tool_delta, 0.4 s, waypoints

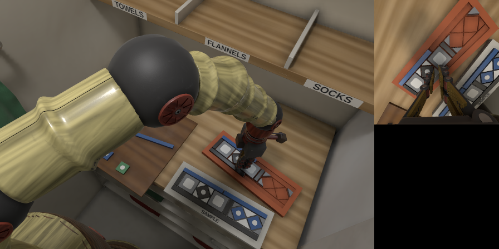R 215 792 383, -1 100 0, 5 0 -100, 11. Base. Camera 845, 3 83 56, 100 -3 0

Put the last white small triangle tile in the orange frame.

R499498500500499501498 B500500500
